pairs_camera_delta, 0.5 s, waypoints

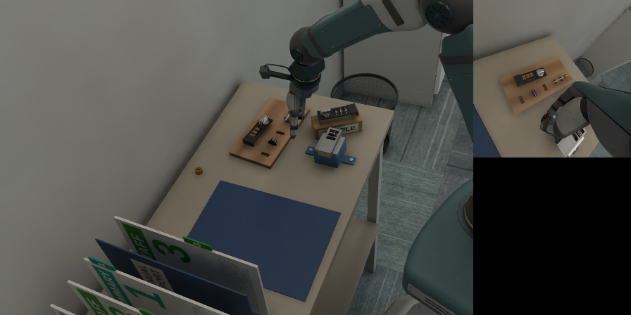R 133 -65 1274, -7 95 31, 16 -30 94, 7, tips 15 31 125, 15 62 126, 7 43 69. Base. Camera 1008, -16 -66 -74

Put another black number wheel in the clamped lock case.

position x=+34 y=-7 z=-10 rotation rx=-5.3 ry=+28.2 rz=+19.6 grip=-7 thumb thumb_x=+0 thumb_y=+2 thumb_z=-1 index index_x=+0 index_y=-3 index_z=-1 middle middle_x=+0 middle_y=+0 middle_z=+0 | base forward=+0 left=+0 turn_left=+0.0
